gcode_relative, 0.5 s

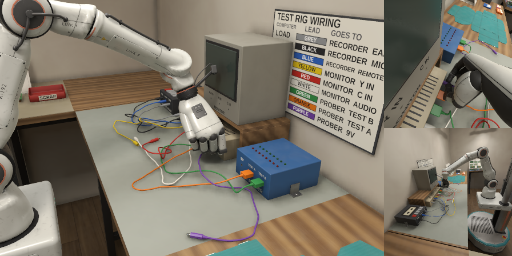R 675 17 33, 30 23 -92, 0 -97 -25, 0, tips 21 54 154, 26 79 157, 9 64 89, -14 61 80, -31 59 72. Base. Camera 214 -801 519, 39 83 -40, 91 -42 0

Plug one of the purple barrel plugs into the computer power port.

G91 G1 X-7.6 Y-0.6 Z-2.4 A0.0 B0.0 C0.0 S0.2
M100 (thumb) -7.6 -29.0 17.5
M100 (index) -7.1 30.1 23.2
M100 (base) 0.3 -0.1 0.0
